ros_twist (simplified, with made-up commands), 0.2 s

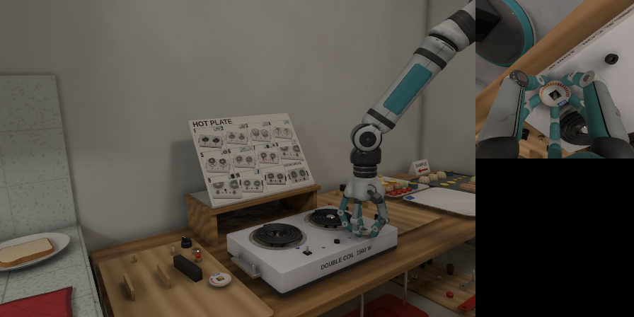R 389 340 85, 0 0 -100, 100 0 0, 48, tips 0 -32 146, 31 -10 146, 19 26 147, -19 26 147, -30 -10 146. Base. Camera -168 1035 446, 86 -48 -18, -49 -87 -5

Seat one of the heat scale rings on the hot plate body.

twist: {linear: {x: 0.000, y: 0.000, z: 0.000}, angular: {x: 0.00, y: 0.00, z: 0.00}}
gripper: {position: 0.051}
thumb: {thumb_x: 0.000, thumb_y: -0.054, thumb_z: 0.019}
index: {index_x: 0.063, index_y: -0.020, index_z: 0.022}
middle: {middle_x: 0.044, middle_y: 0.056, middle_z: 0.023}
ring: {ring_x: -0.045, ring_y: 0.064, ring_z: 0.025}
little: {little_x: -0.072, little_y: -0.019, little_z: 0.027}
cmd_vel: {linear: {x: 0.000, y: 0.000}, angular: {z: 0.00}}
